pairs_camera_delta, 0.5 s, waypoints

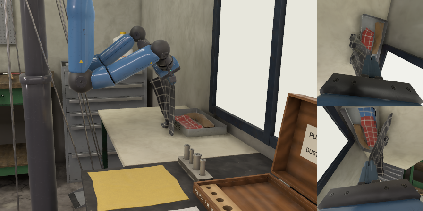R 57 -108 1512, 22 48 85, -84 53 -8, 2. L 12 -152 1680, 49 81 31, 84 -54 8, 2. Base. Camera 1289, 1 -97 -23

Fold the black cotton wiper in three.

R: position x=+2 y=-5 z=-2 rotation rx=-0.5 ry=-0.1 rz=+0.5 grip=-2 | L: position x=-4 y=-7 z=+12 rotation rx=+0.0 ry=-0.6 rz=+0.4 grip=+3
